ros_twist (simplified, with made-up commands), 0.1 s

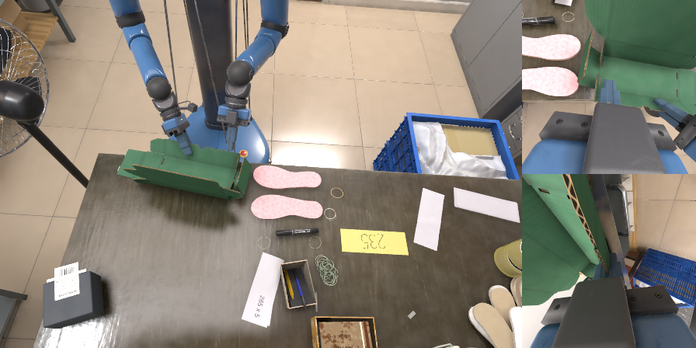R 401 -18 29, 59 42 -68, -78 10 -61, 7. L 429 134 122, 69 -8 -72, -14 -99 -2, 0. Base. Camera 980 226 973, -47 1 -88, -6 100 5

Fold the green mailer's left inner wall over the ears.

right_twist: {linear: {x: 0.002, y: -0.001, z: 0.001}, angular: {x: 0.00, y: 0.18, z: 0.09}}
right_gripper: {position: 0.000}
left_twist: {linear: {x: -0.027, y: 0.102, z: 0.029}, angular: {x: -0.37, y: 0.01, z: 0.09}}
left_gripper: {position: 0.040}
cmd_vel: {linear: {x: 0.000, y: 0.000}, angular: {z: 0.00}}
